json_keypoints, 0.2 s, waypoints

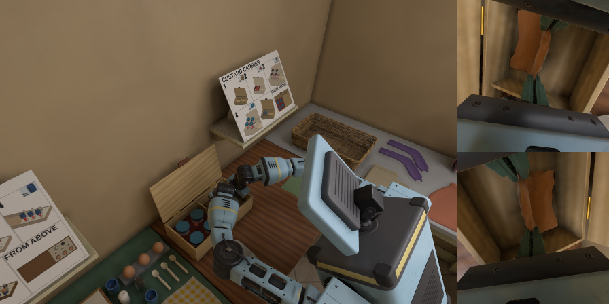R 690 -27 65, 35 0 -94, 94 1 35, 3. L 691 73 68, 36 -14 -92, -93 -1 -36, 3. Base. Camera 82 678 1141, 51 -57 -65, -74 -67 0
{"right": {"points": [648.0, -26.7, 177.9, 679.0, -27.2, 61.4, 700.9, -27.0, 69.6]}, "left": {"points": [648.2, 90.0, 178.2, 680.7, 72.7, 63.4, 702.2, 73.0, 71.8]}, "base": [0.0, 0.0, 0.000]}

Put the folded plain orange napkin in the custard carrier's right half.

{"right": {"points": [645.7, -26.6, 171.1, 669.9, -26.8, 52.8, 694.2, -26.6, 60.6]}, "left": {"points": [646.4, 89.4, 171.5, 672.2, 72.4, 54.8, 696.2, 72.7, 62.8]}, "base": [-0.2, -0.1, 0.000]}
